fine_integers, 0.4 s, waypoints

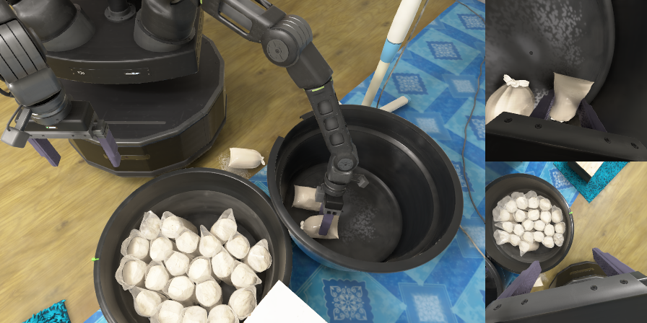R 501 45 483, 0 0 -100, 0 -100 0, 110. L 453 604 49, 34 -8 -94, 93 -12 35, 48. Camera 881 358 1059, -55 0 -84, -1 100 0
50128,4451,48340,31396,10,-30,11000,45340,60411,4896,21308,18675,3022,4767

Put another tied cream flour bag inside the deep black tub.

50119,4452,48357,31406,11,-13,11000,45336,60328,4660,21293,18679,2997,7770
